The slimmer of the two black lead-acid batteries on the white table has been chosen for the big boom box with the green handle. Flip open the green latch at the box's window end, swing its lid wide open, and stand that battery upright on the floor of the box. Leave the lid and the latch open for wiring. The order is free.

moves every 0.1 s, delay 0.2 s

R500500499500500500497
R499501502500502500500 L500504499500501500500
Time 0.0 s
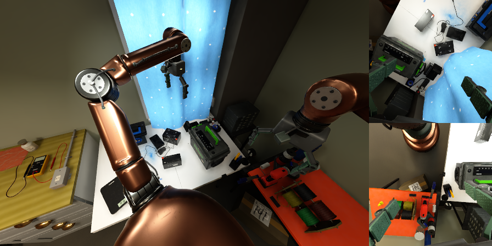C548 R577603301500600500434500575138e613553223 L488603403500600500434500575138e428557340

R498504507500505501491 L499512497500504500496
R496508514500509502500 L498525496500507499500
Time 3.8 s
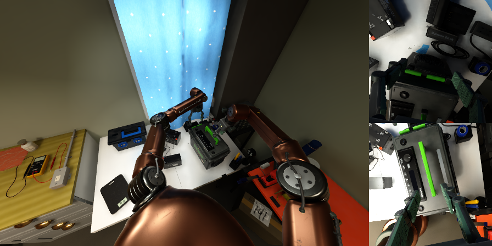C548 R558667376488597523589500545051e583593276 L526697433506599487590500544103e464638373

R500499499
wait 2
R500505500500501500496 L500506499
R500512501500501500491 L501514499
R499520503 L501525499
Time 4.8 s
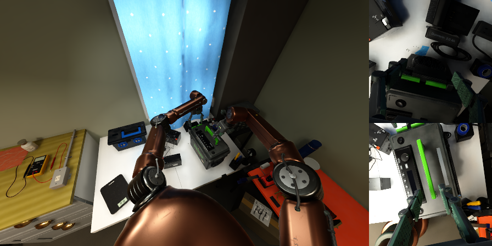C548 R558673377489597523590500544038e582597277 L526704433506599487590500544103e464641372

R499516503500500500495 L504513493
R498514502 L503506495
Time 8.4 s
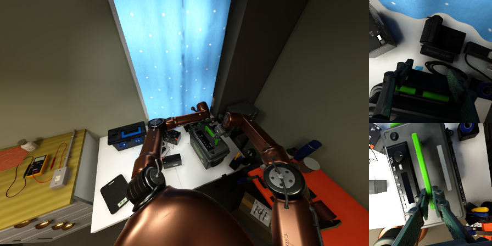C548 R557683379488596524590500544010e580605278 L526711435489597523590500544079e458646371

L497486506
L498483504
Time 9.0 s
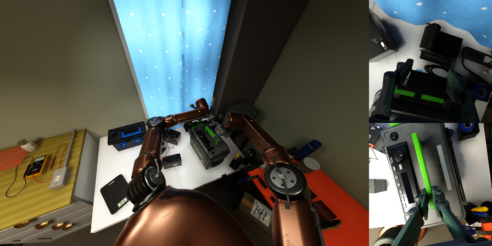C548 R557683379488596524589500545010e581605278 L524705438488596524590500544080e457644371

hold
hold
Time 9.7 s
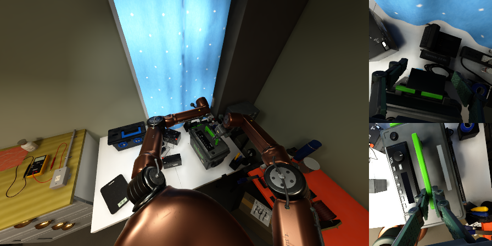C548 R557683379488596524590500545010e580605278 L524703438489596524590500544102e457643372

R501499499 L471481516500495500500
R502498498501500500500 L459484500500490500500
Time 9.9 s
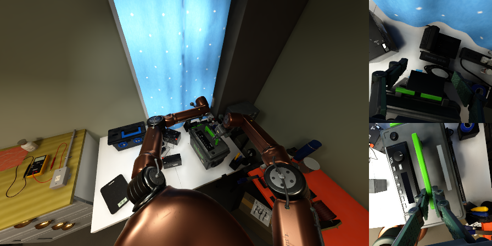C548 R557683379488596524590500545010e580605278 L523702440489596524590500544102e458642372

R503496496504500501500 L452491481500485501500
R505492492507500503500 L448496466500483501500
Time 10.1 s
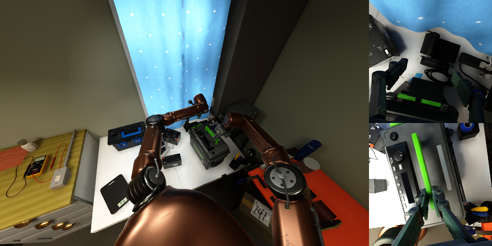C548 R557683379488596523590500544010e580605278 L518698443488597523589500546102e456639372

R507487488511500506500e542474477 L447497461500482501500e444483487
R509482484515500508500 L447497459500482501500
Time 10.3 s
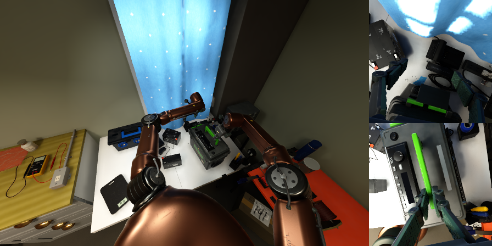C548 R557683378488596524590500544011e582604277 L510697441486597522584500554102e449638371

R510477481519500510500 L447497458500481501500
R510476478520500511500 L448498457500480501500
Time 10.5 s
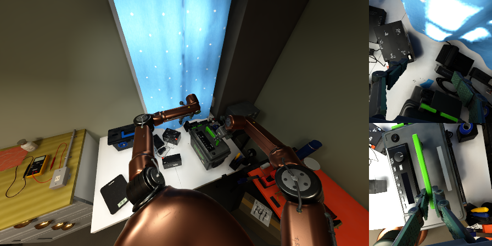C548 R558683376486595529590500544011e588600274 L501696434483596521578500562102e438635368

R511477476521500511500 L450500455499479501500
R512479474521500511500 L457502453499479501500
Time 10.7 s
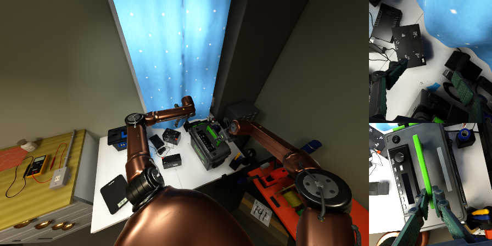C548 R560680374481590539590499544011e598596268 L491696427481596520570500571102e428631366

R512480473521500511500 L464505450499478501500
R512482473522500512500 L474508449499478501500
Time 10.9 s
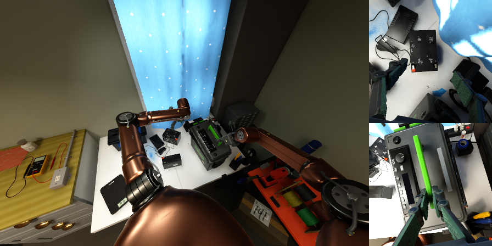C548 R562677370475583550590500545011e608594260 L482696420478596517561500579102e419625362

R512484473522500512500 L482510448499477501497
R513487473522500511500 L491513448499477501500
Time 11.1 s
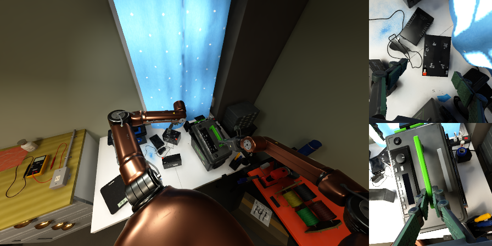C548 R564675365471575560590500544011e617594251 L475697411476596514550500587102e414618358

R513491472521500511500 L497514449499477501500
R512494474520500510500 L501515452500479501500
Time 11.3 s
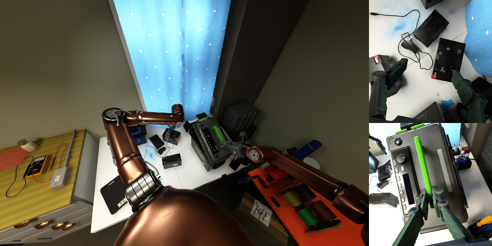C548 R566673361466564569590500544011e625599242 L471699402474596511538500593101e411613356

R511496475519500510500 L504514455500481501500
R511498477518500509500 L505513458500482501500
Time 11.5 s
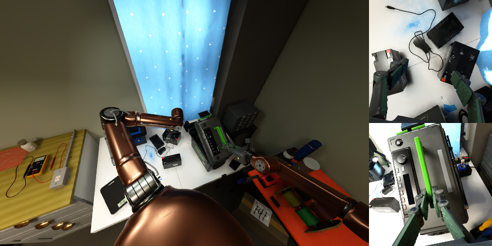C548 R568672356462552576590500544011e632608233 L470701393472596507524500597099e410612355

R511499478517500508500e492609443 L505513461499483501500
R511500480517500508500e476611446 L505512463499483501497
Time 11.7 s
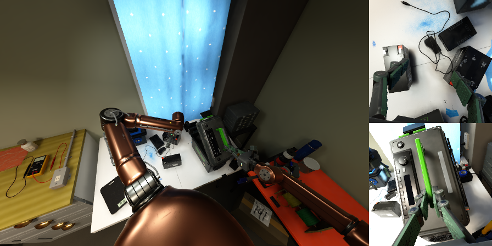C548 R570672352459541581589501545011e636623223 L471704385471595504512500599099e409613355

R509502479518500508500e459613449 L505512463500484500500
R510505479519501509500e443612453 L505512463500484500500
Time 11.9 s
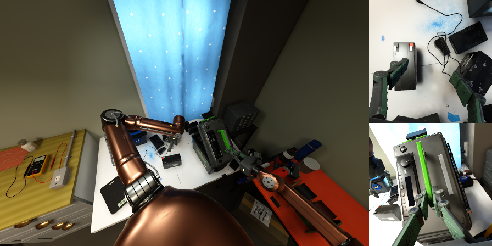C548 R572672348457531585589500545011e636641213 L472706378470595500501500600099e409616355

R511509477520501509500e425611457 L505511466500486500500
R512515476521501510500e410603465 L504509473499488501500
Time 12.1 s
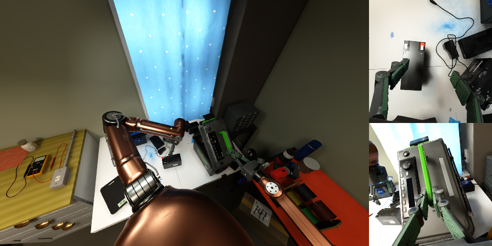C548 R574673345456521587589501545011e631659204 L473709372470595497491500600096e409619356

R512521476522502511500e403588474 L503506482499492501500
R512528477521502512500e405569484
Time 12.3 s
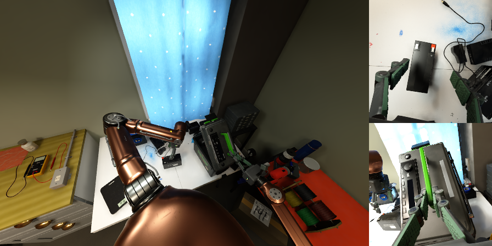C548 R576672341454509589589500546011e621677197 L474711366470595495481500598096e409621356

R511534479520502511500e414551494
R510540482518501511500e425537503 L501501501500500500500
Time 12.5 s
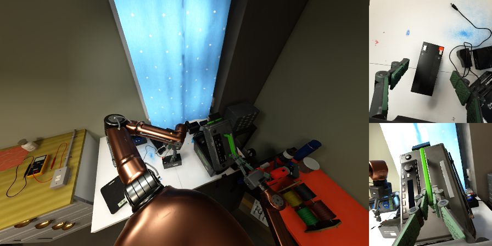C548 R578672337454493589589499546011e605693193 L475712362470595493475500597096e409624356

R508546486516501510500e438525510
R506550491514501509500e453516514
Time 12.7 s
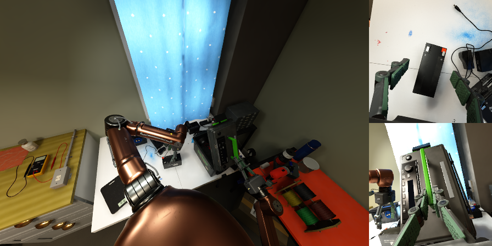C547 R581674333455476586589499546011e590703192 L475712362470595492474500597096e410624357

R503550494509502507500 L501501503
R501536494509501504500
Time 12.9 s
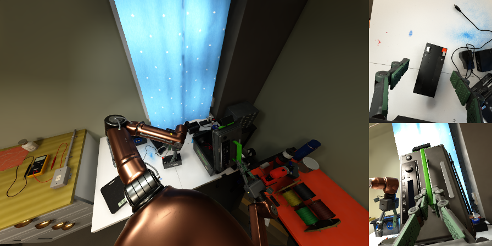C547 R583676328458457580589498546011e577708196 L475712362470595493474499597096e409624357

R502512492511500504500
R500507494507500503500
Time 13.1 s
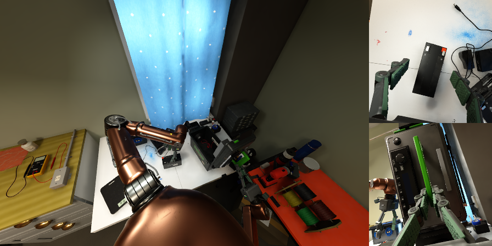C548 R584688326462451578590501544011e570710196 L474712361470595492474500597096e409624355

R500504497505500502500
hold
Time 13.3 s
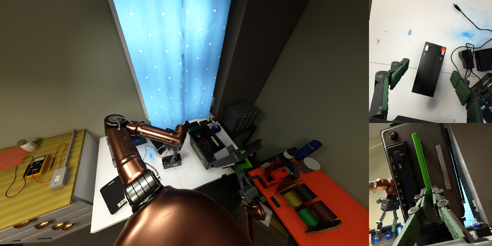C548 R584691324464444574590501544011e567710199 L474712361470595492474500597096e409624355

R499499500501500500534 L499500500
hold
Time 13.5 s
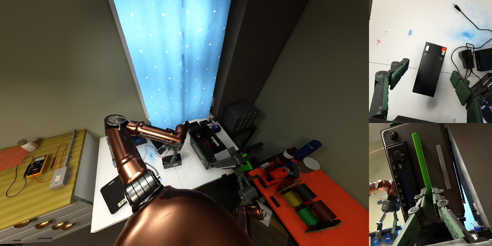C548 R585692323465440572590500544010e566710201 L475712361470595492475500597096e409624356

hold
L500500500
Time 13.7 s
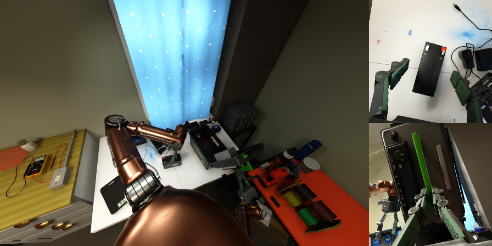C548 R585692323465440572590500544012e566710202 L475712361470595492475500597096e409624355

hold
hold
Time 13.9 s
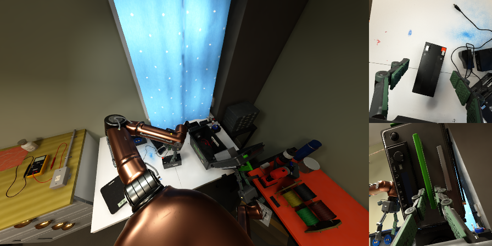C548 R585692323465440572590500544025e566710202 L474712361470595492475500597096e409624356

hold
hold
